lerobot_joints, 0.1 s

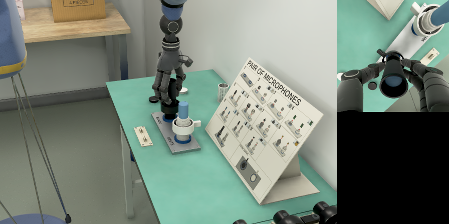R joints 102 35 -124 117 -61 -3 -43, 639 -172 912, -1 0 -100, -86 -52 0, 43, tips 0 -33 177, 15 32 178, -15 32 179. Torso joints 797. Base. Camera 138 -1417 1576, 32 82 -48, 93 -37 0
{"j1.pos": 101.6, "j2.pos": 35.0, "j3.pos": -124.0, "j4.pos": 117.3, "j5.pos": -61.4, "j6.pos": -3.4, "j7.pos": -42.5, "grip.pos": 28, "thumb_x.pos": 0.0, "thumb_y.pos": -33.2, "thumb_z.pos": 176.7, "index_x.pos": 15.2, "index_y.pos": 31.9, "index_z.pos": 178.2, "middle_x.pos": -15.2, "middle_y.pos": 32.4, "middle_z.pos": 178.5, "t1.pos": 797.2, "forward.pos": 0.0, "left.pos": 0.0, "turn_left.pos": 0.0}

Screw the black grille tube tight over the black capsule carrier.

{"j1.pos": 103.2, "j2.pos": 34.0, "j3.pos": -126.0, "j4.pos": 117.4, "j5.pos": -59.8, "j6.pos": -2.6, "j7.pos": -65.9, "grip.pos": 28, "thumb_x.pos": 0.0, "thumb_y.pos": -33.1, "thumb_z.pos": 176.6, "index_x.pos": 15.2, "index_y.pos": 31.9, "index_z.pos": 178.1, "middle_x.pos": -15.2, "middle_y.pos": 31.9, "middle_z.pos": 178.5, "t1.pos": 795.6, "forward.pos": 0.0, "left.pos": 0.0, "turn_left.pos": 0.0}
